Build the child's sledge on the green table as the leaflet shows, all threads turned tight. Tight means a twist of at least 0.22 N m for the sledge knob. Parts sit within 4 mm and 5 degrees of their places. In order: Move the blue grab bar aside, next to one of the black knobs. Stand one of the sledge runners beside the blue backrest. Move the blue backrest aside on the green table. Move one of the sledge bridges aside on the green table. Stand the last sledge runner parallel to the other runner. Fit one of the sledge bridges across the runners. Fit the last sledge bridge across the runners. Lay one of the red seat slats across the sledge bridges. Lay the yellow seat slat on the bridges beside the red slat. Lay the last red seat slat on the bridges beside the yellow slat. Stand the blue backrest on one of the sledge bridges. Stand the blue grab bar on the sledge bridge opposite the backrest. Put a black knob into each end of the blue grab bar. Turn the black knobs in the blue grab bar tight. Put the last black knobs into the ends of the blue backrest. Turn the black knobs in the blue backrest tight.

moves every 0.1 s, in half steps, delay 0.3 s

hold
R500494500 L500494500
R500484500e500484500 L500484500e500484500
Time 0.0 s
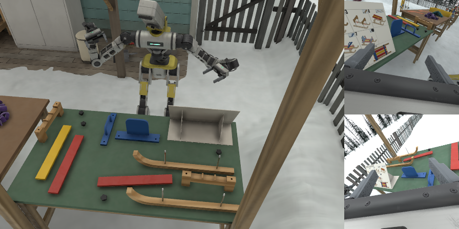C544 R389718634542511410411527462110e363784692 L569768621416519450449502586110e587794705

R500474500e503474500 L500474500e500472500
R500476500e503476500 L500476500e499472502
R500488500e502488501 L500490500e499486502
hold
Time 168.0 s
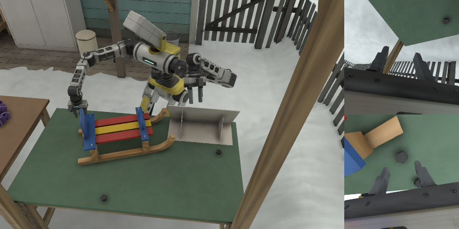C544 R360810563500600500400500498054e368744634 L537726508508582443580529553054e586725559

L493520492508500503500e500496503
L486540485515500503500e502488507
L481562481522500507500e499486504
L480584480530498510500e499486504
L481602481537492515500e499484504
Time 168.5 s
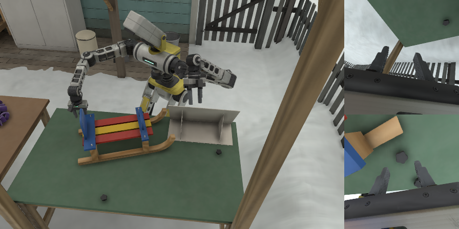C544 R360810563500600500400500498054e368744634 L537728507507583445579528554054e586726559

L487618483540484517500e498482503
L498630489540476520500e498478506
L514638495540466520500e497474508
L532638501537456517500e495472506
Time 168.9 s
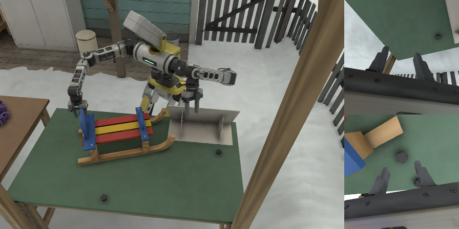C544 R360810563500600500400500498054e368744634 L533745503503593464576521561054e586723560

L550634502532448514500e495474506
L570624507524444511500e494472505
L588614508518440506500e492472504
L603598512510440500500e490472503
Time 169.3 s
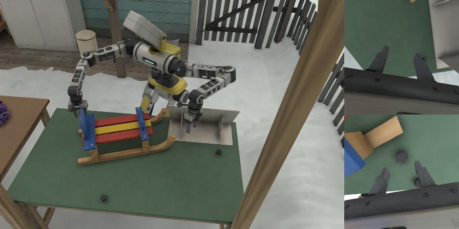C544 R360810563500600500400500498054e368744634 L534770502496599490560511579054e585718561

L612580513505442494500e490474503
L612562513500448490500e490478500
L605546513498456489500e491482498
L590530512497466488500e491484498
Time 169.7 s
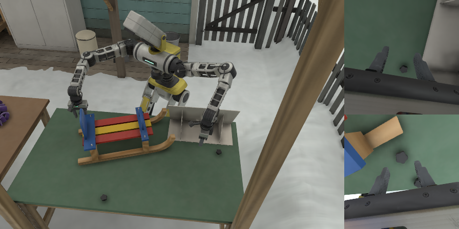C544 R360810563500600500400500498054e368744634 L553799503490599504517498599054e583712561

L567516510497476490500e493488500
L540508507498486493500
L516504502
hold
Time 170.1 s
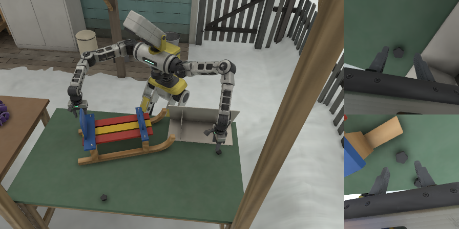C544 R360810563500600500400500498054e368744634 L573808506496600502486498599054e582708561

L500500500
hold
R500502500 L500502500
R500518500 L500518500
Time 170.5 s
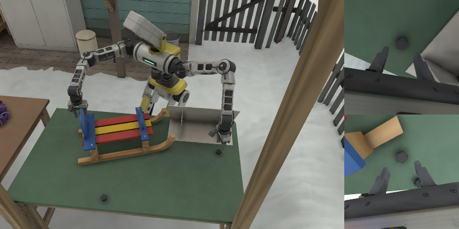C544 R360810563500600500400500498054e368744634 L581810507500600500477500597054e581708561

R501536498 L502536501
R501550498 L502550501
R500552500 L501552498
R500550500 L500548500
R500540500 L500540500
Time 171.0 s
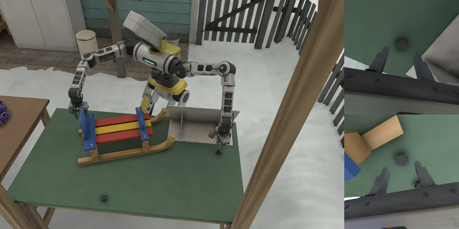C544 R361815563500600501400500498054e368746633 L581815507500600500477500597054e582710560

R500528500 L500528500
R499518502 L500518500
R500510500 L500508500
hold
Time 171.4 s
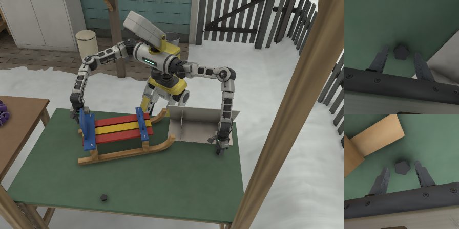C544 R361824563500600501400500498054e370751632 L581824507500600500477500597054e582717557

hold
R500498500500502500460 L500500500500500500460
R500498500500502500460 L500500500500500500460
R500500500500500500460 L500500500500500500460
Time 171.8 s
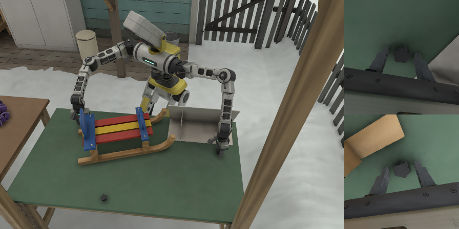C544 R361826563500600500400500498054e370752631 L581826507500600500477500597054e582719556

R500500500500500500490 L500500500500500500490
R500500500500500500490 L500500500500500500490
R500500500500500500490 L500500500500500500490
hold
hold
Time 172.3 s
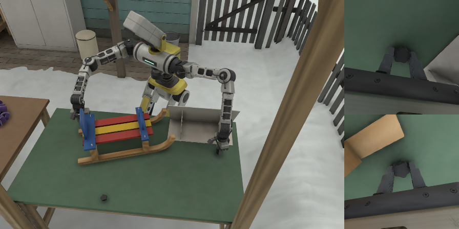C544 R361826563500600500400500499033e370752631 L581826507500600500477500597032e582719556

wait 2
R500488500 L497490500
R500472500 L493478500
R502446501 L471464499500506500500
R509428502500498500500 L446458500500512500500
R531428505500488500500 L422456502500518500500
R557440510500480500500 L406456503500520500500
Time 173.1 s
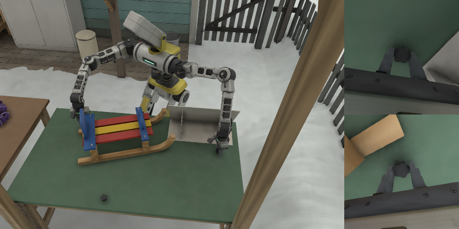C544 R361822563500600500400500499033e370751632 L580823507500600500477500597032e582717557

R584458517500472500500 L400456501500522500500
R598470522500466500500 L397456501502522501500
R603474529501462498500 L397458501502522501500e483490485
R600474529501462498500 L397458501500522500500
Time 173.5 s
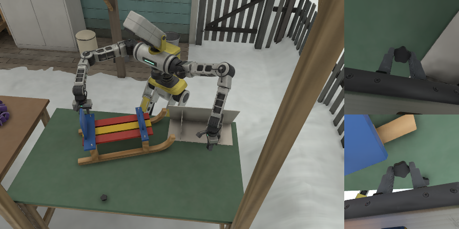C544 R369808564500600500401500488033e367744635 L562814507500600500490500600032e580710558

R596476529501462498500 L397458501500522500500
R591476528501460498500 L396458500502522501500
R585474526501460498500 L396458500500524503500e475508469
R581474525500462500500 L396458500499524502500e461490466
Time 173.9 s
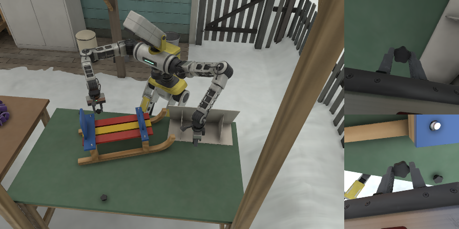C544 R391803570500600500408500462033e366741637 L541805508501600500507500600032e577708555

R575474520500462500500 L396458500499522502500
R572474513501460498500 L394460499499522502500
R568474508501460498500 L393462500500522503500
R565474506500462500500 L392464502502524501500
